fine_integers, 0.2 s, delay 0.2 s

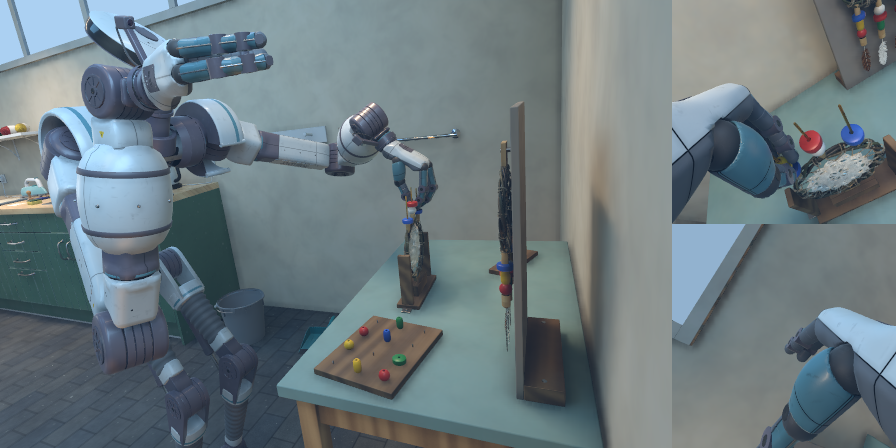R 739 -226 596, 73 68 3, 68 -72 -9, 119, tips 21 -14 152, 30 130 154, 6 130 155. L 682 347 248, 0 0 -100, -99 -17 0, 2, tips 22 -47 153, 34 -68 155, 9 -72 154. Base. Camera 1161 -660 501, -58 77 -25, 81 57 -13
73946,-22569,59574,-17534,-6070,-17453,11900,2129,-1361,15190,2995,12963,15359,574,13029,15450,68217,34660,24845,-24020,20224,21,218,2172,-4737,15314,3422,-6766,15468,880,-7223,15409,0,0,0

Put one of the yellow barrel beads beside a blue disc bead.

73944,-22579,59583,-17532,-6068,-17457,11900,2124,-1353,15192,2996,12954,15362,572,13022,15453,68223,34650,24772,-24013,20226,17,524,2176,-4659,15300,3447,-7016,15481,871,-7423,15416,-9,-4,0
